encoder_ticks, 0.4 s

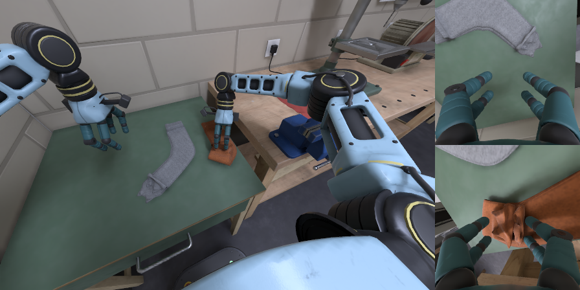R joints 100 41 -112 75 124 -89 61, 484 -213 183, -37 23 -90, 76 -48 -44, 57, tips 19 -37 131, 19 36 131, -19 37 131, -19 -37 131. L joints 98 28 -79 82 95 -106 37, 512 115 322, 0 1 -100, -95 33 0, 49, tips 18 32 131, 19 -32 131, -19 -33 131, -19 33 131. Torso joints 588. Base. Head -24 49. Camera 126 -32 627, 60 -27 -75, -41 -91 0
3181,2513,777,2899,3461,1032,2742,57,19,-37,131,19,36,131,-19,37,131,-19,-37,131,3166,2366,1148,2986,3131,845,2468,49,18,32,131,19,-32,131,-19,-33,131,-19,33,131,588,0,0,2048,1774,2603

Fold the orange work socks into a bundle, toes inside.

3220,2477,782,2826,3479,969,2708,57,19,-36,131,19,36,131,-19,37,131,-19,-36,131,3165,2367,1147,2987,3131,846,2468,49,18,33,131,19,-33,131,-19,-33,132,-19,32,131,589,0,0,2048,1775,2603
